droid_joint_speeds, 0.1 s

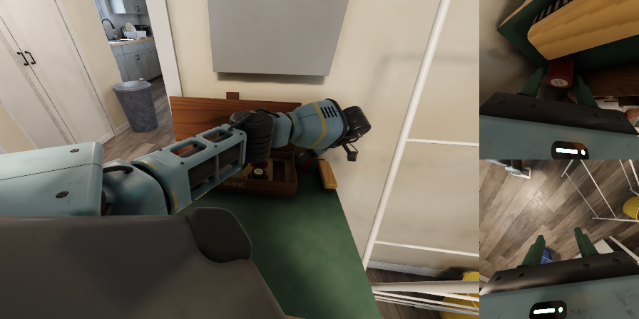R joints 123 63 -72 127 -79 104 -47, 403 -280 150, 1 0 -100, 93 37 1, 58. L joints 117 30 -88 43 -121 101 -65, 659 456 42, -12 51 -85, -97 -23 0, 59. Torso joints 333. Base. Head 61 36. Camera 180 77 448, 38 71 -59, 88 -48 0

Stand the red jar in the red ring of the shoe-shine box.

[0.00, 0.00, 0.00, 0.00, 0.00, 0.00, 0.00, 0.47, 0.00, 0.00, 0.00, 0.00, 0.00, 0.00, 0.00, 0.83, 0.000, 0.000, 0.000, 0.00, 0.00, 0.00]
